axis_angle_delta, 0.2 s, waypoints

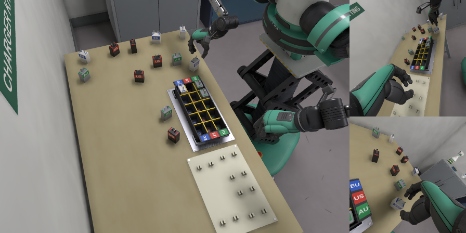R 376 -142 903, 0 -1 -100, 45 -89 1, 36, tips 15 21 125, 24 72 126, 6 73 126, -10 40 66, -22 40 59. L 401 371 1005, 3 -4 -100, -62 78 -5, 13, tips 15 -33 124, 24 -61 126, 6 -61 125, -10 -41 66, -22 -39 60. Base. Camera 857 701 1751, -24 -54 -80, -92 40 0

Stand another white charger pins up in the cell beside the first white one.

right position: -0.5 -1.4 -0.7; rotation: 0.02 0.00 -1.00 5.2; gripper: 3.7; thumb: 0.0 0.0 0.0; index: 0.0 -0.1 0.0; middle: 0.0 0.0 0.0; ring: 0.0 0.0 0.0; little: 0.0 0.0 0.0
left position: 0.0 0.0 0.0; gripper: 1.4; middle: 0.0 0.0 0.0; ring: 0.0 0.0 0.0; little: 0.0 0.0 0.0
